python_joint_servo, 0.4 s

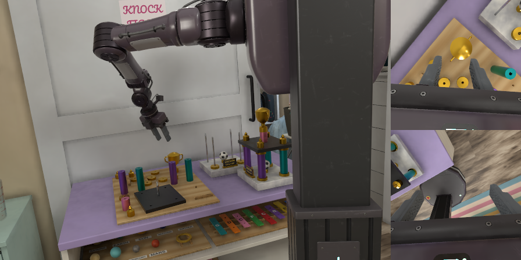R joints 120 46 -112 121 -79 17 163, 407 -176 336, 0 0 -100, 0 -100 0, 110. L joints 86 83 -110 83 -43 14 -116, 496 497 173, 37 -22 -90, -51 -86 0, 46. Torso joints 818. Base. Camera -740 181 459, 97 14 -21, 12 -99 -9
right.servo_j([2.092, 0.803, -1.962, 2.117, -1.382, 0.300, 2.843])
right.gripper.move(0.110)
left.servo_j([1.500, 1.445, -1.919, 1.455, -0.755, 0.249, -2.025])
left.gripper.move(0.046)
torso.move(0.818)
base.move(0.000, 0.000, 0.000)

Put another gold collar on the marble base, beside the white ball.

right.servo_j([2.094, 0.805, -1.962, 2.119, -1.382, 0.300, 2.843])
left.servo_j([1.352, 1.257, -2.046, 1.125, -0.483, 0.375, -1.890])
